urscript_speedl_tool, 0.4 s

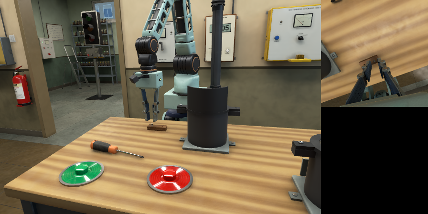R -49 280 828, 1 100 0, -91 0 41, 24. Camera 341, -1 28 96, 100 4 0

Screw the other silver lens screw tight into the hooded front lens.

speedl(in_tool([-0.003, -0.002, 0.048, 0.00, 0.00, 0.00]), a=5)
rq_move(219)
